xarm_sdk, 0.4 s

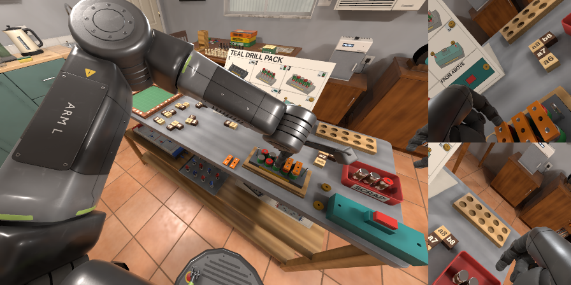R 458 -336 151, 0 0 -100, 98 -17 0, 21, tips 15 21 124, 15 73 126, 7 43 74, -10 40 66, -21 39 60. L 458 -80 46, 2 1 -100, -95 30 -1, 27, tips 15 -18 125, 15 -75 125, 6 -45 63, -10 -42 56, -22 -42 50. Base. Head 18 40. Camera 134 24 418, 64 24 -73, 31 -95 -4
right.set_servo_cartesian([457.9, -335.7, 151.0, 179.9, -0.3, 80.0])
right.set_gripper_position(189)
right.move_thumb(15.1, 21.5, 124.3)
right.move_index(15.0, 72.5, 125.8)
right.move_middle(6.5, 43.3, 74.2)
right.move_ring(-9.7, 40.4, 65.7)
right.move_little(-21.1, 38.7, 59.7)
left.set_servo_cartesian([457.7, -80.1, 46.4, -179.1, 0.9, -107.4])
left.set_gripper_position(241)
left.move_thumb(14.9, -17.7, 124.6)
left.move_index(15.3, -75.2, 125.4)
left.move_middle(6.4, -44.7, 62.6)
left.move_ring(-9.8, -42.5, 56.0)
left.move_little(-21.9, -41.5, 50.4)
base.move(0.0, 0.0, 0.0)
head.move(18.0, 40.1)

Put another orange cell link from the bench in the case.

right.set_servo_cartesian([457.9, -335.5, 151.1, 179.8, -0.3, 80.0])
right.move_thumb(15.2, 21.4, 124.3)
right.move_index(14.9, 72.5, 125.9)
right.move_middle(6.5, 43.5, 73.7)
right.move_ring(-9.7, 39.9, 65.2)
right.move_little(-20.8, 38.7, 59.8)
left.set_servo_cartesian([457.6, -79.7, 40.7, -179.2, 0.9, -107.4])
left.set_gripper_position(107)
left.move_thumb(16.0, -34.2, 121.7)
left.move_index(16.3, -60.4, 123.1)
left.move_middle(6.4, -44.8, 62.6)
left.move_ring(-9.9, -41.8, 56.2)
left.move_little(-21.3, -40.8, 51.1)
base.move(0.1, 0.2, 0.0)
